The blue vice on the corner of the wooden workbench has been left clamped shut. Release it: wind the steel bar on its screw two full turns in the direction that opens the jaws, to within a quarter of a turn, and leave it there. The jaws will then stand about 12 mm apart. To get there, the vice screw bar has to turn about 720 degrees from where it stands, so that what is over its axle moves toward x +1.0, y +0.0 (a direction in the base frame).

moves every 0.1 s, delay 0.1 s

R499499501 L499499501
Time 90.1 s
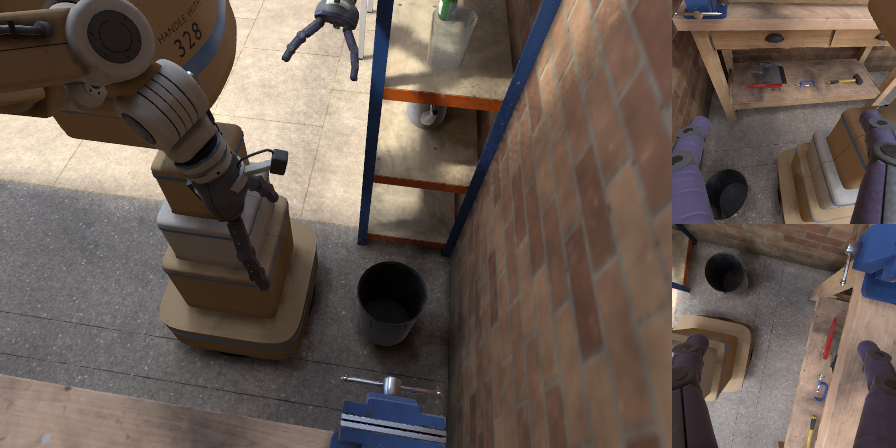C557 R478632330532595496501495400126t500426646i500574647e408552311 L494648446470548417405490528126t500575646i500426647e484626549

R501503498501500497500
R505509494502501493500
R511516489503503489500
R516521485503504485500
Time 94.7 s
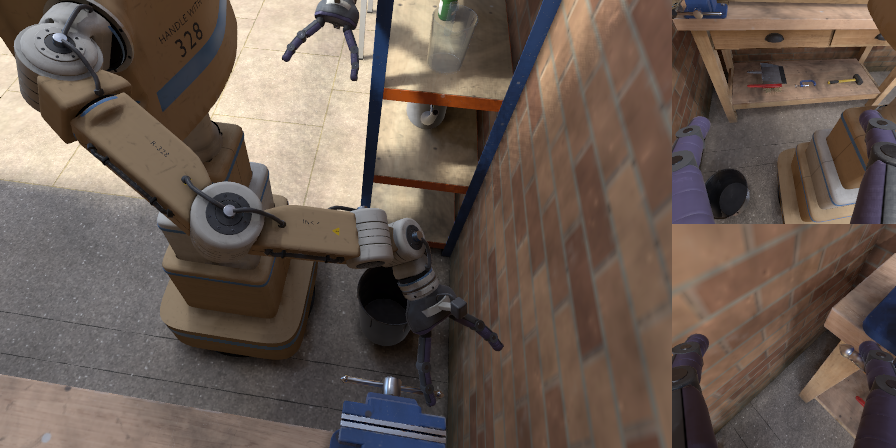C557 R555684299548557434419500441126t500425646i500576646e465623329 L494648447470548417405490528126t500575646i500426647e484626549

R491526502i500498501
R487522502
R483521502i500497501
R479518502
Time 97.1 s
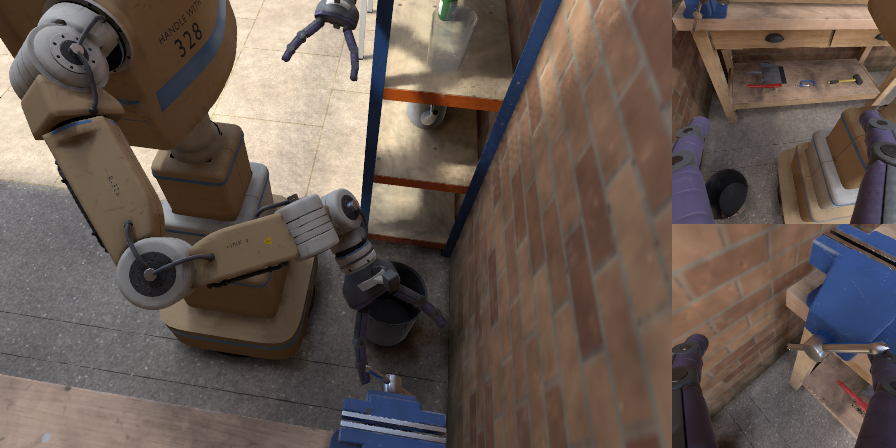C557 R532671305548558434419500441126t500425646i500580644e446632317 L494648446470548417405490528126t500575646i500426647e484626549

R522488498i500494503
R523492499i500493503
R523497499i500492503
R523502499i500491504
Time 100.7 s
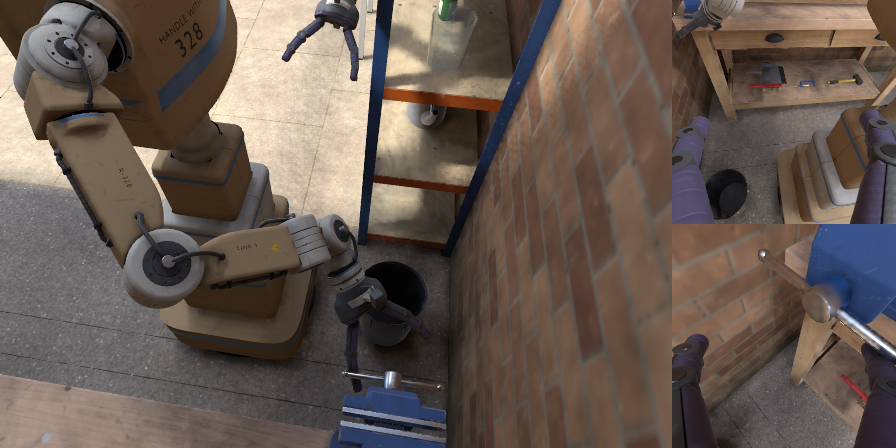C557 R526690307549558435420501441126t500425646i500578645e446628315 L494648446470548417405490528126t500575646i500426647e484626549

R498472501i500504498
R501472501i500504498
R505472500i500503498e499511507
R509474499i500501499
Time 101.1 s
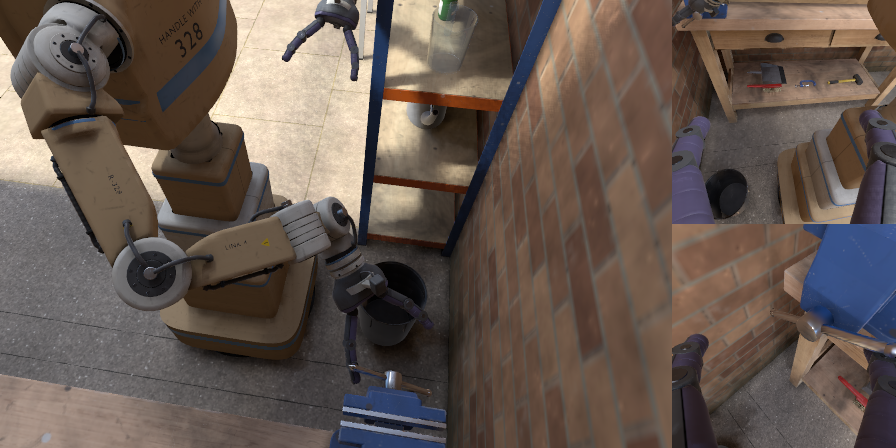C557 R527678307549558434419501441126t500425646i500580644e442632315 L494648446470548417405490528126t500575646i500426647e484626549

R513477500
R516480500i500498501
R519484499i500496502
R521487499i500495503
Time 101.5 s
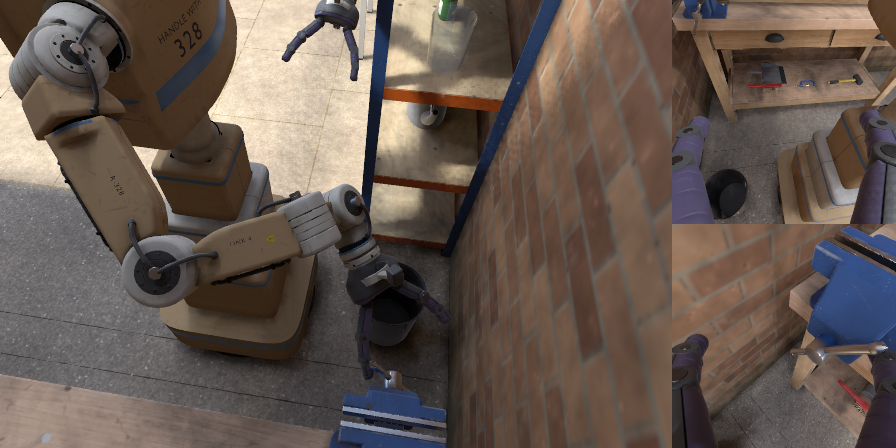C557 R533671306548558434419501441126t500425646i500581643e447632318 L494648446470548417405490528126t500575646i500426647e484626549

R522491499i500493503
R523495499i500492504
R523500498i500491504
R522504498i500489505
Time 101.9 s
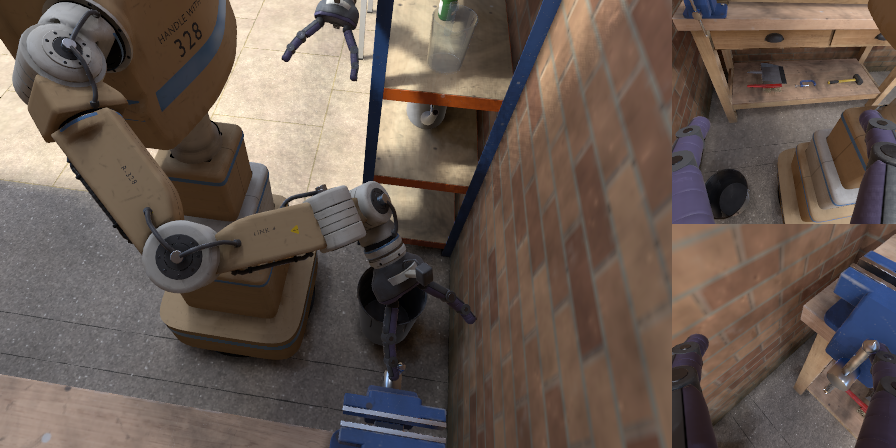C557 R543669305548558434419500442126t500425646i500580644e455627321 L494648446470548417405490528126t500575646i500426647e484626549

R521509498i500488505
R520513498i500487505
R517517498i500486505
R514519498i500486505
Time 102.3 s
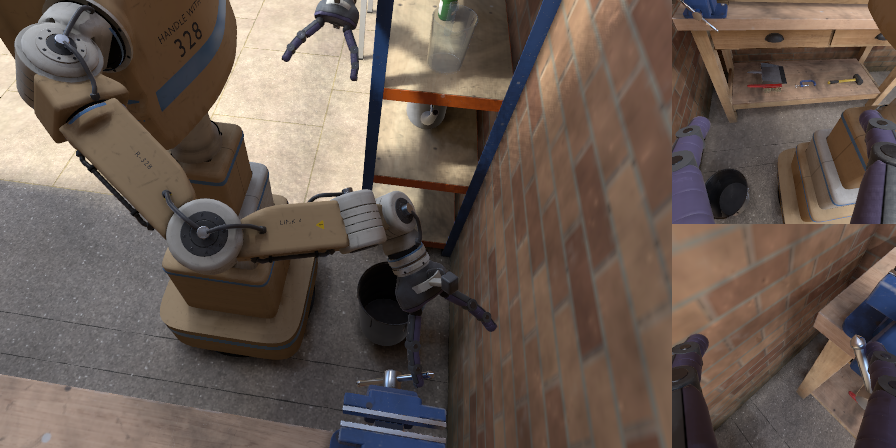C557 R551675303547558433419499441126t500425646i500578645e462624326 L494648446471548417405490528126t500575646i500426647e484626549

R510517499i500486505
R505513501
R501507502i500489504
hold
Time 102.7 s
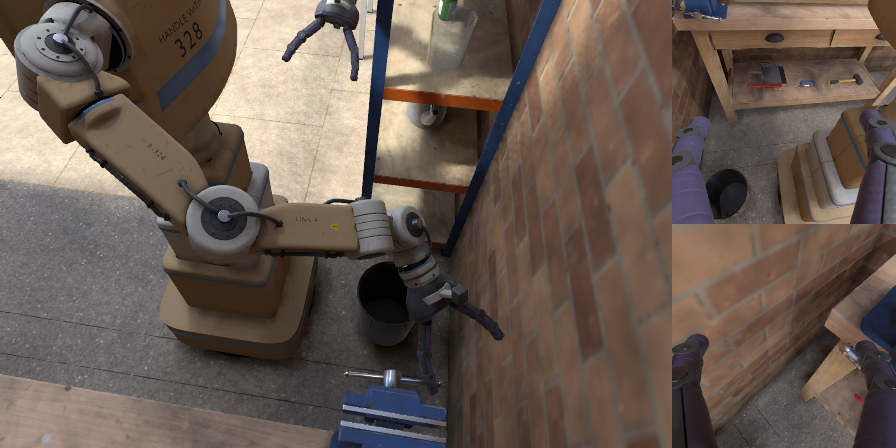C557 R555680303548557434419499441126t500426646i500570648e464624329 L494648446470548417405490528126t500575646i500426647e484626549

Ri500494502
hold
Ri500498501
R499499502i500499501
R498494508i500499500
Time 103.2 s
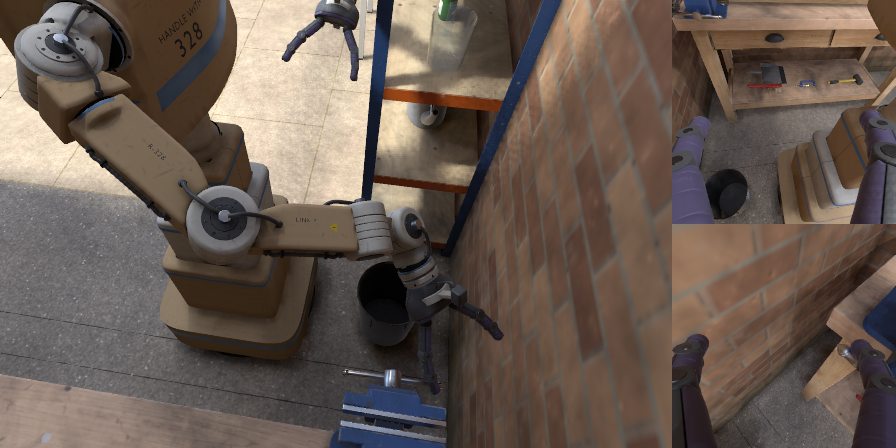C557 R555680303548557434420500441126t500426646i500569649e464624329 L494648446470548417405490528126t500575646i500426647e484626549

R496488516i500500499
R494482526i500501499
R492477534i500505498
R492474539i500505499
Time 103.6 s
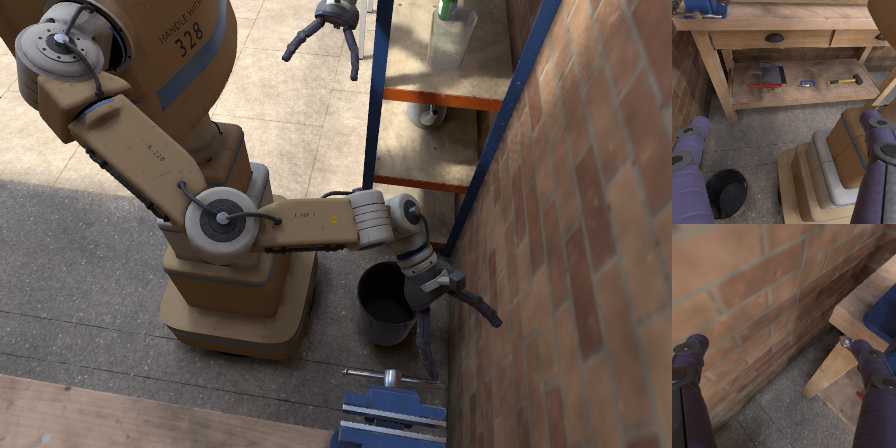C557 R554677309549557434420500441126t500426646i500569648e464624329 L494648446470548417405490528126t500575646i500426647e484626549

R492474539i500504499
R492478534
R493483526
R495490516
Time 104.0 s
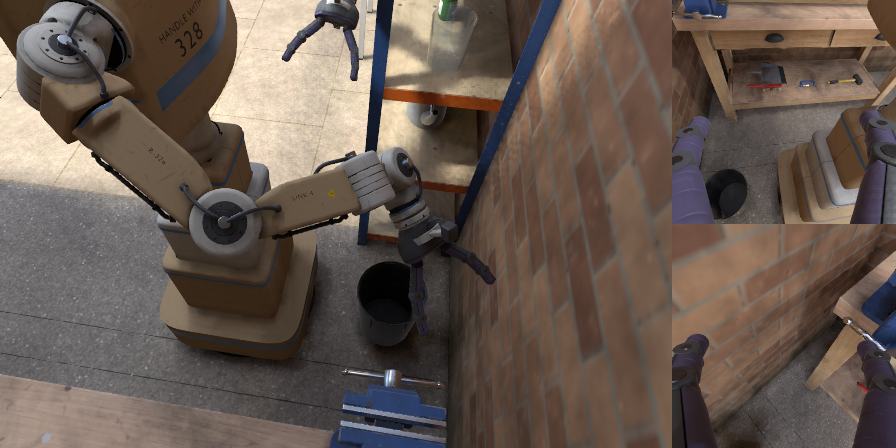C557 R551667324549557434420500440126t500425646i500574647e464628333 L494648447470548417405490528126t500575646i500426647e484626549

hold
hold
hold
hold
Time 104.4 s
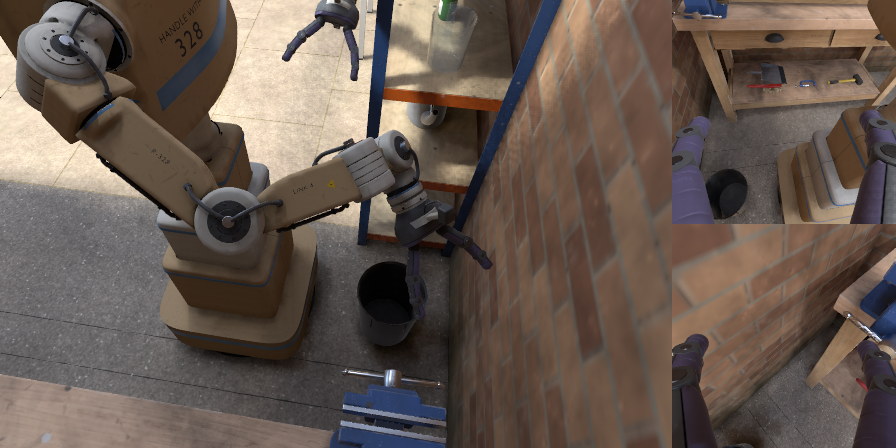C557 R550665328548557434419500441126t500425646i500574647e465630335 L494648447470548417405490528126t500575646i500426647e484626549

hold
hold
hold
hold
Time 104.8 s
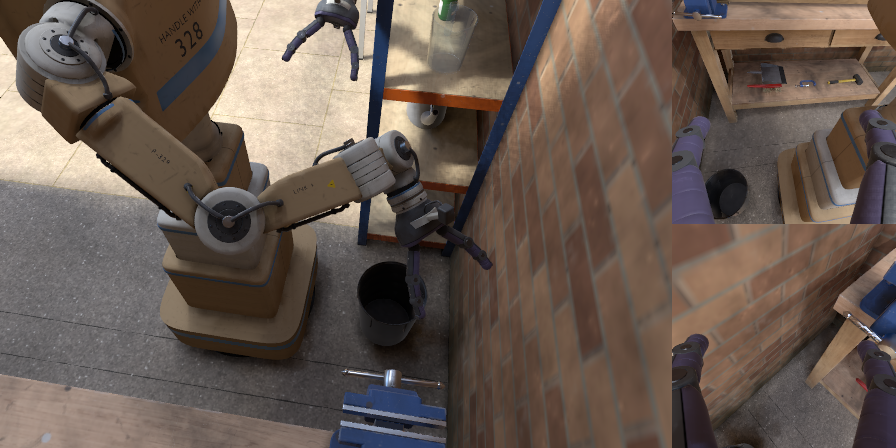C557 R550665328548557434419500441126t500425646i500574647e465630335 L494648447470548417405490528126t500575646i500426647e484626549

hold
hold
hold
hold
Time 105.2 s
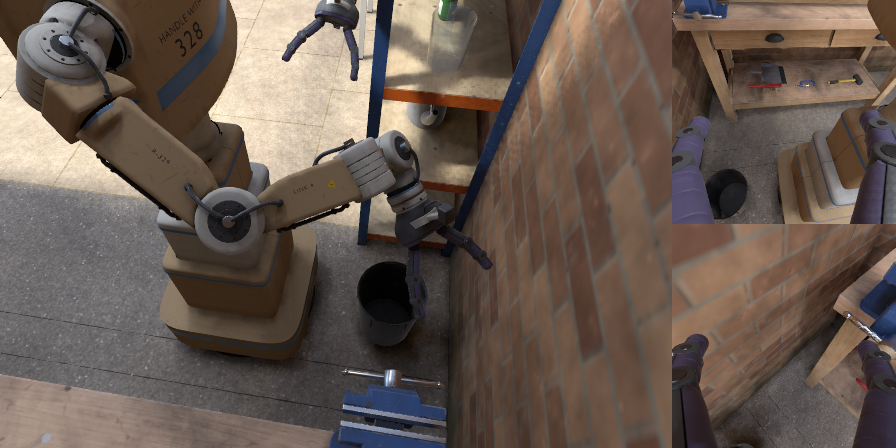C557 R550665328548557434419500441126t500425646i500574647e465630335 L494648447470548417405490528126t500575646i500426647e484626549

done
